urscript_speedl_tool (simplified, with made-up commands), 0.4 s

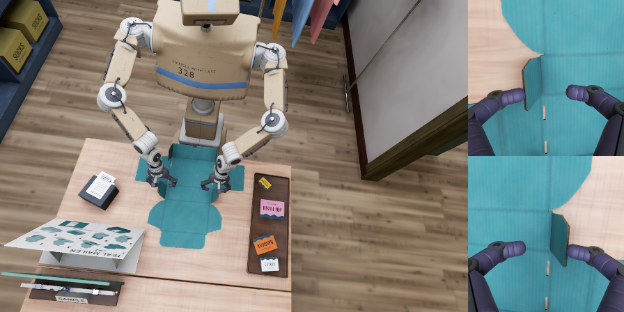R -175 1233 404, 15 96 -26, -98 17 6, 46, tips 0 -31 130, 0 31 128. L 58 1233 390, -18 96 -24, -98 -17 6, 46, tips 0 31 130, 0 -32 128. Base. Camera 1303, 11 90 42, 99 -13 0

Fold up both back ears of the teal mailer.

right: speedl(in_tool([-0.002, -0.104, 0.015, 0.38, 0.00, 0.09]), a=5)
right: rq_move(182)
right: set_thumb([0.000, 0.000, 0.000])
right: set_index([0.000, -0.001, 0.002])
left: speedl(in_tool([-0.002, 0.107, 0.014, -0.39, 0.01, -0.09]), a=5)
left: rq_move(182)
left: set_thumb([0.000, 0.000, 0.000])
left: set_index([0.000, 0.001, 0.004])
set_base([0.000, 0.000, 0.000])
